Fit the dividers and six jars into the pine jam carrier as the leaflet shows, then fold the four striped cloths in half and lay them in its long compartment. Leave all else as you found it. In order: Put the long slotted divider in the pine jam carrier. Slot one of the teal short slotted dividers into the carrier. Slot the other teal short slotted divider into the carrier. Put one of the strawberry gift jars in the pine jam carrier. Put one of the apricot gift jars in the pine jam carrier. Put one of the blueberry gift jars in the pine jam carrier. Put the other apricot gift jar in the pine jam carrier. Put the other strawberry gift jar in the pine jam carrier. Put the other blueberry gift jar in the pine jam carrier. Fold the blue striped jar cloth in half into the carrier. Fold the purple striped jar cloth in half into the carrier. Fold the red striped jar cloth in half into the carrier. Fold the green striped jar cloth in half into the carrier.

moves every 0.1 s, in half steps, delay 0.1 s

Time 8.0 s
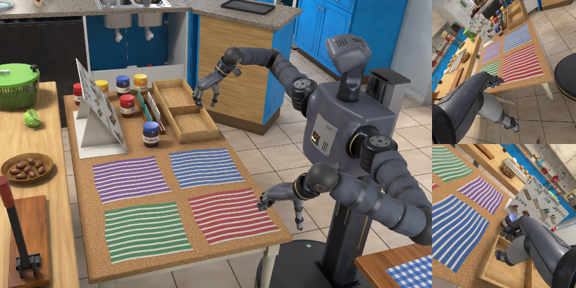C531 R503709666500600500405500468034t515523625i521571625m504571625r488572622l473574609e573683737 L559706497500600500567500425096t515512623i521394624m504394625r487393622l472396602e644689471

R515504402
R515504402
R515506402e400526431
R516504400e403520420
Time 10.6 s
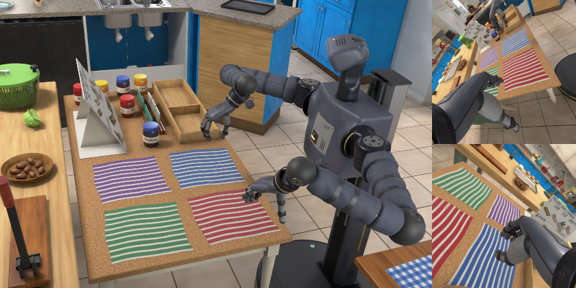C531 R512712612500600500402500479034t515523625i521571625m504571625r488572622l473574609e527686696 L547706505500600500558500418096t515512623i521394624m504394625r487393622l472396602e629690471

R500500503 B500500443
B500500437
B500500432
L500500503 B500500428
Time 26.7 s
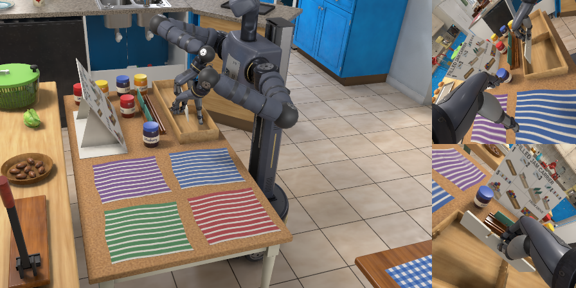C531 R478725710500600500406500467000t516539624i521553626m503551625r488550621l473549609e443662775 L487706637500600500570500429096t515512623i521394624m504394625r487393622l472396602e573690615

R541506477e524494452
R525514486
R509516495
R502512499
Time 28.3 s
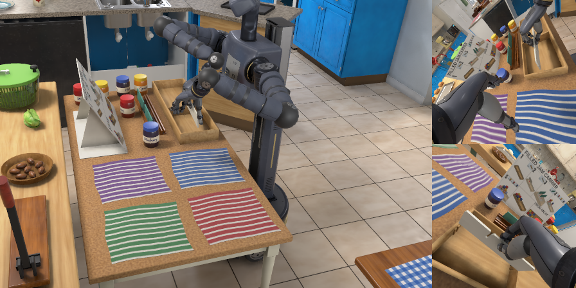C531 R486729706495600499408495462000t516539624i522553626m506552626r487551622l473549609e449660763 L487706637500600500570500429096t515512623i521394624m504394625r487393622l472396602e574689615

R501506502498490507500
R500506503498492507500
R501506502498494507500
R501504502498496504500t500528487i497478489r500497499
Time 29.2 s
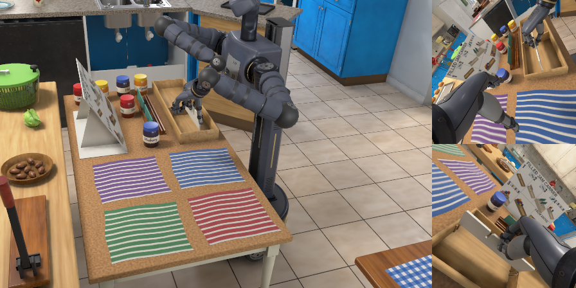C531 R486731706489599497412488455000t516538624i522552626m506551626r487550622l473549609e450660761 L487706637500600500570500429096t515512623i521394624m504394625r487393622l472396602e574689615

R501504502e498518494
R501504502501502502500e493524495
R500504500e493524495
R500502500501500502500e496514495
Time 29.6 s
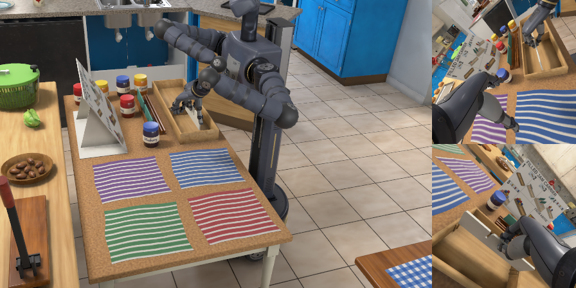C531 R486732706488599498411488456000t516538624i522552626m506551626r487550622l473549609e450663760 L487706637500600500570500429096t515512623i521394624m504394625r487393622l472396602e573690615

hold
hold
hold
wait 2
R499502498500502500500e496512498
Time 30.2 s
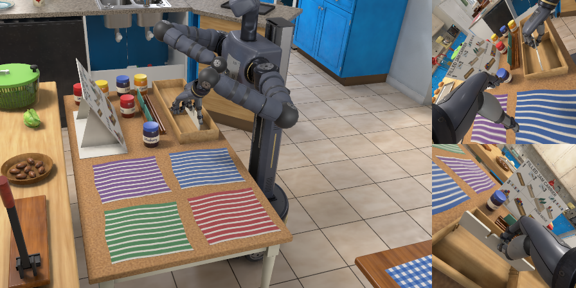C531 R486732706487599499411488455000t516538624i522552626m506551626r487550622l473549609e449664760 L487706637500600500570500429096t515512623i521394624m504394625r487393622l472396602e573690615

R499504498e493520498
R500508500e493524498
R500508503e496522498
R500508500e496518498
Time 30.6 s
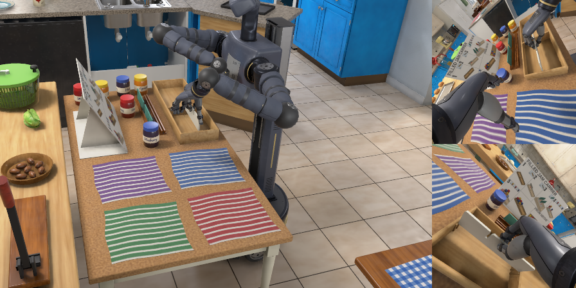C531 R486733706487599499411488456000t516538624i522552626m506551626r487550622l473549609e449668759 L487706637500600500570500429096t515512623i521394624m504394625r487393622l472396602e574690615

R500510500
R500508500
R500506500
R500504500
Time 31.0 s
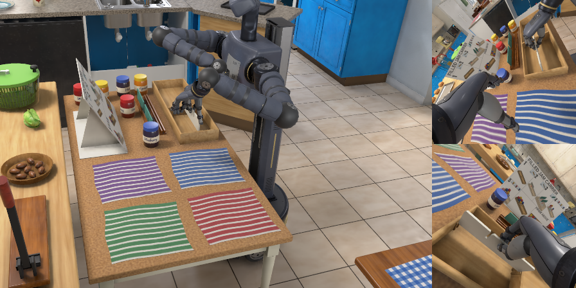C531 R486735706487599499411488456000t516538624i522552626m506551626r487550622l473549609e448671759 L487706637500600500570500429096t515512623i521394624m504394625r487393622l472396602e573690615

hold
hold
Rm499490494r501497499
hold
hold
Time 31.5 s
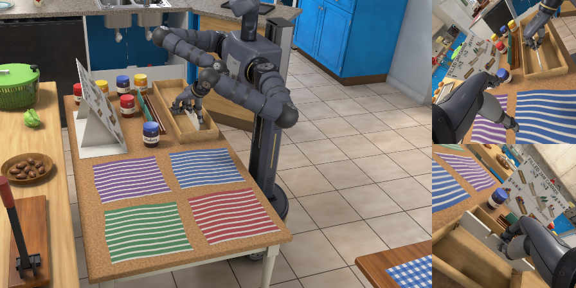C531 R486735706487599499411488456000t516538624i522552626m505551626r487550622l473549609e448671759 L487706637500600500570500429096t515512623i521394624m504394625r487393622l472396602e573690615

R498502501
R498504501
R500506500
R500508500e496522498
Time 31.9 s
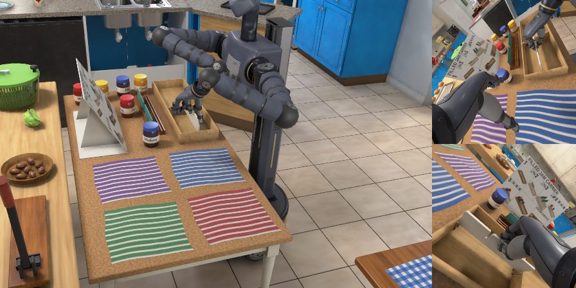C531 R486736706487599499411488456000t516538624i522552626m502551625r487550622l473549609e448671759 L487706637500600500570500429096t515512623i521394624m504394625r487393622l472396602e573690615

R498512501e496530498
R498514501e496530498
R500516500e496530498
R500516500e494534500
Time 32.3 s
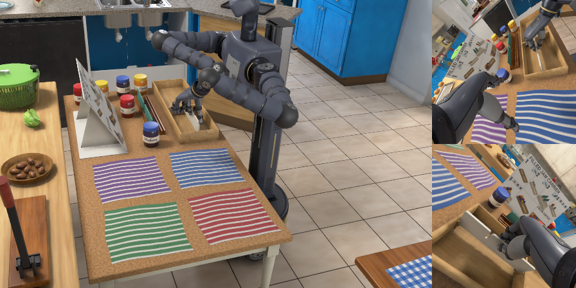C531 R486738706487599499411488456000t516538624i522552626m502551625r487550622l473549609e447676759 L487706637500600500570500429096t515512623i521394624m504394625r487393622l472396602e573690615

R498516501e497532500
R498514501e496526501
R500512500e496522501
R498510501e502514499
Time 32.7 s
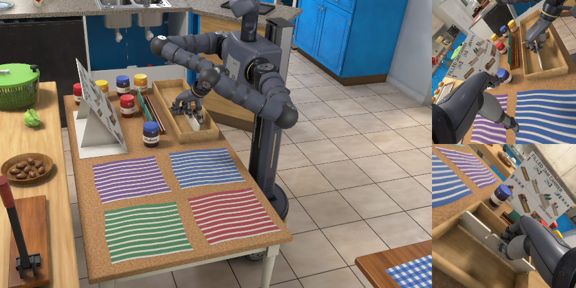C531 R486741706487599499411488456000t516538624i522552626m502551625r487550622l473549609e446683758 L487706637500600500570500429096t515512623i521394624m504394625r487393622l472396602e573690615

R498508501e500512500
R500504500t499528487i497478489e500512500
Re498512501 Le501498502
hold
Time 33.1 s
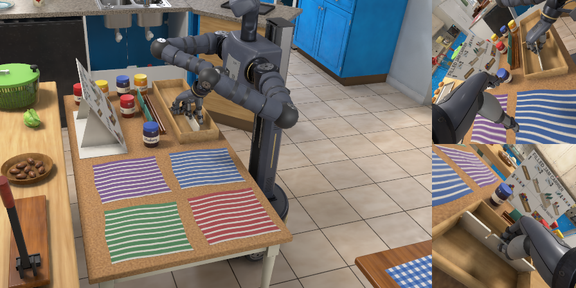C531 R486743706487599499411488456000t516538624i522552626m502551625r487550622l473549609e446686758 L487706637500600500570500429096t515512623i521394624m504394625r487393622l472396602e573690615

R498500501
hold
hold
R498502501
hold
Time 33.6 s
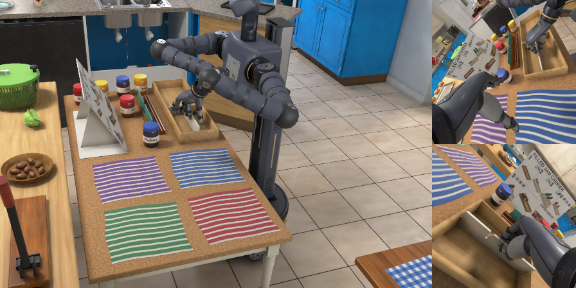C531 R486743706487599499411488456000t515538624i521552626m502551625r487550622l473549609e446687759 L487706637500600500570500429096t515512623i521394624m504394625r487393622l472396602e574690615

R500504503
R498506501
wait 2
R498502501t499515494i499488495m501495497r500498499
Rt500499500i500499500m500499500r500499500
R500500503t500499500i500501500m500501500r500502500l500502500
R500500503t500498500i500504500m500503500r500503500l500503500
Rt500497500i500504500m500504500r500505500l500504500
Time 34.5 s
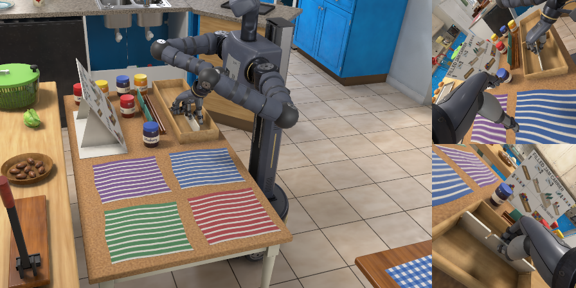C531 R486743706487599499411488456002t516535624i521553626m502552626r487550622l473549609e446687759 L487706637500600500570500429096t515512623i521394624m504394625r487393622l472396602e573690615

Rt500493500i500509500m500510500r501507499l499511500
Rt500490500i500512500m501511500r501511500l499516500
Rt500495500i500508499m501510500r500508500l500512500
Rm501505500r500508500l501508500
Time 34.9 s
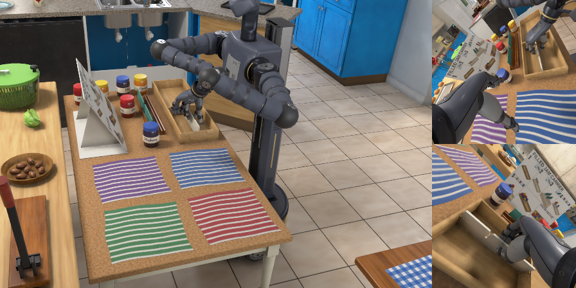C531 R486743706487599499411488456018t515529624i521563626m502561625r488559621l472561609e446687759 L487706637500600500570500429096t515512623i521394624m504394625r487393622l472396602e573690615

R500498500
R500492500r500503500
R500484500
R500470500
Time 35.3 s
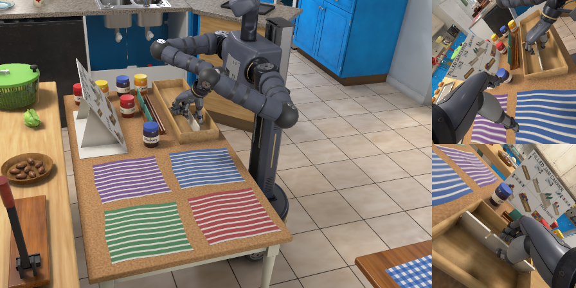C531 R486743706487599499411488456024t516527624i521566625m503566625r488567621l473569609e446686759 L487706637500600500570500429096t515512623i521394624m504394625r487393622l472396602e573690615

R498458501e501466504
R491448502e501436513
R480450504e497418527
R457466506e490416549
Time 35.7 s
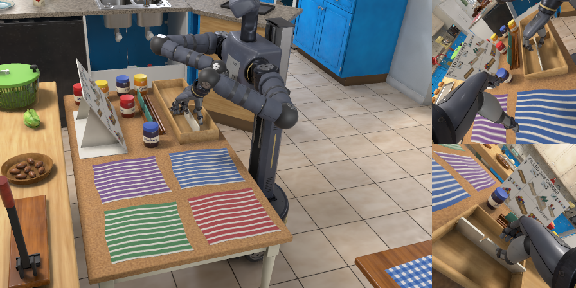C531 R485735706487599499411488456024t516527624i521566625m503566625r488567622l473569609e446679760 L487706637500600500570500429096t515512623i521394624m504394625r487393622l472396602e573690615

R437488510499498498500e484438567
R427496511e477472574
R424498511497500500500e474492573
R424498511497500500500e477504571
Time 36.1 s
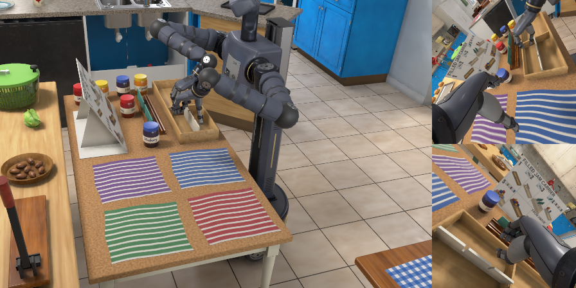C531 R473730708488599498411488455024t516527624i521566625m503566625r488567622l473569609e443666773 L487706637500600500570500429096t515512623i521394624m504394625r487393622l472396602e574690615

R426498512e480506571
R426500512499500498500e484508567
R424498511e485522564
R424498511497498500500e489524560
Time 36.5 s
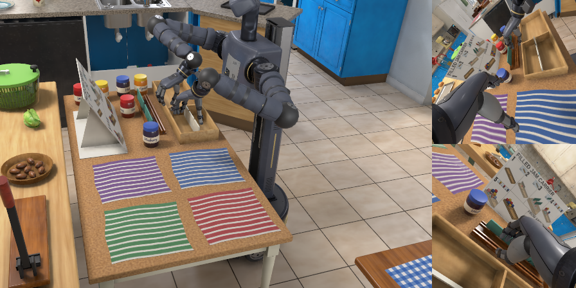C531 R457730710489599497411488456024t516527624i521566625m503566625r488567622l473569609e439667788 L487706637500600500570500429096t515512623i521394624m504394625r487393622l472396602e574689615

R427500511e492516558
R430502511497500500500e497510548
R438510509
R460532506
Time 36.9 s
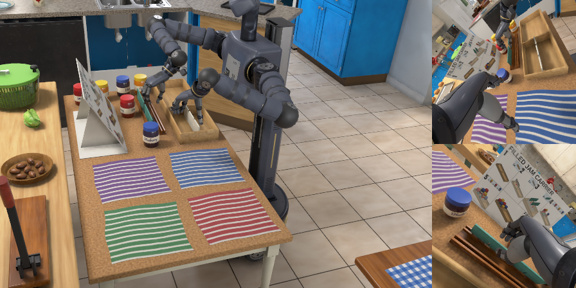C531 R441730712489599495411488455024t516527624i521566625m503566625r488567622l473569609e437671800 L487706637500600500570500429096t515512623i521394624m504394625r487393622l472396602e574689615

R480550504
R494554502
R500544500
R502530499
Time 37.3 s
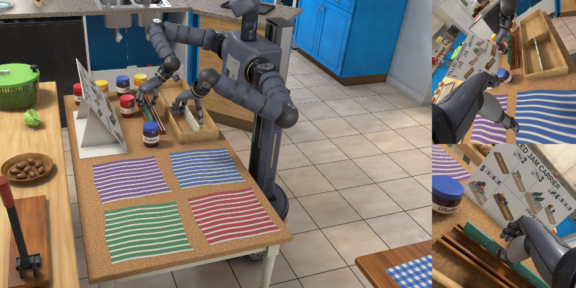C531 R435739714489599495411488455024t516527624i521566625m503566625r488567622l473569609e436677802 L487706637500600500570500429096t515512623i521394624m504394625r487393622l472396602e574690615

R500518500
R500506500
hold
hold
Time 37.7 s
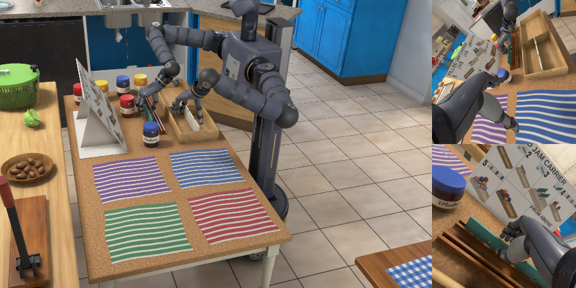C531 R435743713489599495411488455024t516527624i521566625m503566625r488567622l473569609e435680802 L487706637500600500570500429096t515512623i521394624m504394625r487393622l472396602e573690615

hold
Rt499502500i500499500m501498500r500498500l500499500
R500500500t499505500i500496500m501495500r500495500l500495500
Rt500505500m500495500
Rt500504500i500496500m500495500r500495500l500495500
Rt500504500i500496500m500495500r500495500l500495500
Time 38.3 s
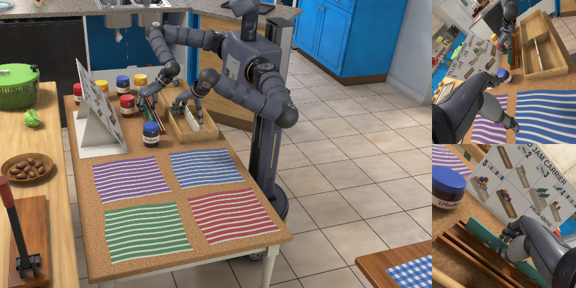C531 R435743713489599495411488455016t515531624i521563625m504562625r488563622l473565609e435680802 L487706637500600500570500429096t515512623i521394624m504394625r487393622l472396602e573690615

Rt500504500i500496500m500495500r500495500l500495500
Rt500504500i500496500m500495500r500495500l500495500
Rt500504500i500496500m500495500r500495500l500495500
Rt500504500i500495500m500495500r500495500l500495500
